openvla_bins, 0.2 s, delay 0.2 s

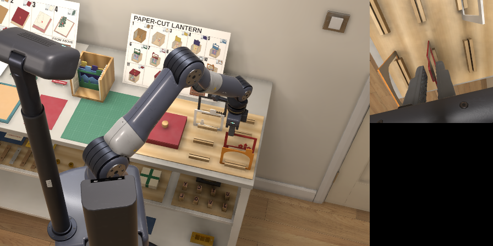R 177 28 1936, -5 65 75, 23 -73 65, 16. Base. Camera 1583, 5 -66 -75

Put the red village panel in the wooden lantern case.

128 128 128 128 128 128 1 128 128 128
